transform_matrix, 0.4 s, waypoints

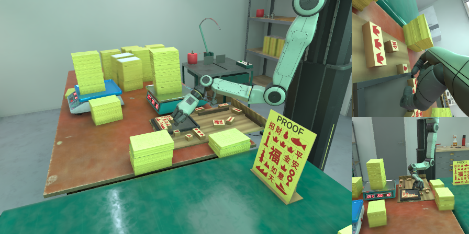R 486 -356 832, 35 -38 -85, 86 50 13, 22, tips 22 28 129, 22 85 131, 8 53 90, -13 49 80. Base. Camera 1111 614 1439, -48 -76 -44, -83 55 -4
matrix: -0.374 0.858 0.352 0.486 0.779 0.496 -0.382 -0.356 -0.503 0.132 -0.854 0.832; gripper: 0.022; thumb: 0.022 0.028 0.129; index: 0.022 0.085 0.131; middle: 0.008 0.053 0.090; ring: -0.013 0.049 0.080
base: 0.000 0.000 0.000

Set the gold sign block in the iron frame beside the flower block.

matrix: -0.780 0.479 0.403 0.495 0.448 0.877 -0.175 -0.282 -0.437 0.044 -0.898 0.831; middle: 0.008 0.053 0.089
